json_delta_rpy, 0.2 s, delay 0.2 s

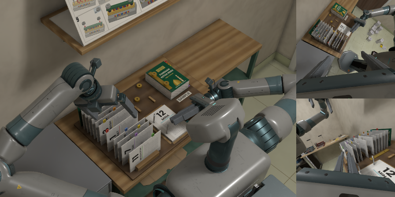R 424 -222 146, 15 97 -17, 84 -22 -49, 13. L 416 85 419, -4 -45 -89, -74 -59 33, 128. Base. Camera -319 631 1512, 49 -46 -74, -65 -76 5

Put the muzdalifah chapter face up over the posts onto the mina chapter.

{"right": {"position": {"x": 1.0, "y": 12.7, "z": -3.0}, "rotation": {"roll": -6.6, "pitch": -6.6, "yaw": 7.5}}}
